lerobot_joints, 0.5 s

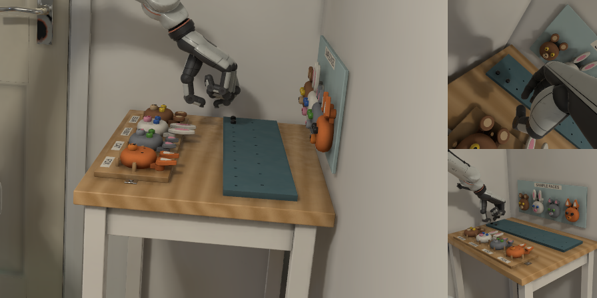R joints -6 12 104 -36 38 31, 688 30 48, -1 -1 -100, 96 -29 -1, 6, tips 24 47 155, 25 87 157, 9 61 106, -14 57 93, -30 56 85. Torso joints 318. Base. Camera -7 -1598 460, 40 87 -28, 92 -39 8
{"j1.pos": -5.8, "j2.pos": 12.0, "j3.pos": 103.8, "j4.pos": -36.1, "j5.pos": 38.0, "j6.pos": 30.9, "grip.pos": 4, "thumb_x.pos": 24.5, "thumb_y.pos": 47.1, "thumb_z.pos": 154.9, "index_x.pos": 25.0, "index_y.pos": 87.0, "index_z.pos": 156.6, "middle_x.pos": 9.1, "middle_y.pos": 61.4, "middle_z.pos": 105.6, "ring_x.pos": -13.8, "ring_y.pos": 57.4, "ring_z.pos": 93.4, "little_x.pos": -30.0, "little_y.pos": 55.7, "little_z.pos": 84.9, "t1.pos": 318.1, "forward.pos": 0.0, "left.pos": 0.0, "turn_left.pos": 0.0}

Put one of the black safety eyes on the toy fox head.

{"j1.pos": -8.1, "j2.pos": 25.7, "j3.pos": 87.1, "j4.pos": -23.9, "j5.pos": 36.7, "j6.pos": 13.1, "grip.pos": 4, "thumb_x.pos": 24.4, "thumb_y.pos": 46.5, "thumb_z.pos": 155.6, "index_x.pos": 24.8, "index_y.pos": 86.8, "index_z.pos": 156.2, "middle_x.pos": 8.9, "middle_y.pos": 61.5, "middle_z.pos": 105.8, "ring_x.pos": -13.8, "ring_y.pos": 57.4, "ring_z.pos": 93.4, "little_x.pos": -30.4, "little_y.pos": 55.7, "little_z.pos": 85.2, "t1.pos": 318.1, "forward.pos": 0.1, "left.pos": 0.0, "turn_left.pos": 0.0}
